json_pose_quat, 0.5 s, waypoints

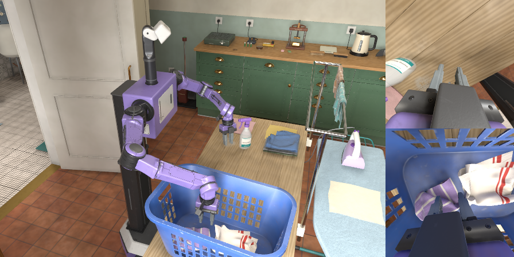R 492 -445 902, -1 0 -100, 100 5 -1, 40. L 447 179 918, 9 -10 -99, -72 -69 0, 31. Base. Camera 761 -1435 2032, -27 80 -53, 95 31 -1
{"right": {"position": [0.492, -0.445, 0.902], "rotation": [0.001, -0.691, -0.723, 0.003], "gripper": 0.040}, "left": {"position": [0.447, 0.179, 0.918], "rotation": [0.028, 0.917, -0.393, 0.063], "gripper": 0.031}, "base": [0.000, 0.000, 0.000]}

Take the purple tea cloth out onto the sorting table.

{"right": {"position": [0.490, -0.432, 0.818], "rotation": [0.006, -0.596, -0.803, 0.005]}, "left": {"position": [0.448, 0.179, 0.918]}}
